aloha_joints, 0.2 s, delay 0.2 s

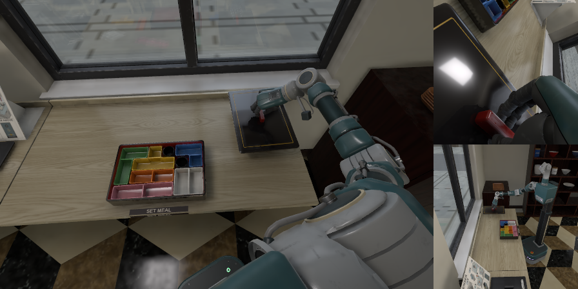R joints 12 53 2 69 91 -70 -97, 518 -467 99, 33 -8 -94, 40 91 7, 11, tips 15 32 124, 24 58 126, 6 59 125, -10 41 58, -21 40 52. Torso joints 752. Base. Head -29 56. Camera 115 -41 701, 49 -27 -83, -49 -87 0
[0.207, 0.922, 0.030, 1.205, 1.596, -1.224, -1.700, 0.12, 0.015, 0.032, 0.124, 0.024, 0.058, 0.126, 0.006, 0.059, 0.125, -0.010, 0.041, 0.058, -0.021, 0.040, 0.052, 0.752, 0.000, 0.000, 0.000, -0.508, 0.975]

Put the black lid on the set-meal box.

[0.206, 0.927, 0.033, 1.209, 1.599, -1.229, -1.695, 0.00, 0.016, 0.047, 0.119, 0.023, 0.050, 0.123, 0.006, 0.053, 0.123, -0.010, 0.042, 0.056, -0.021, 0.041, 0.052, 0.752, 0.000, 0.000, 0.000, -0.507, 0.975]
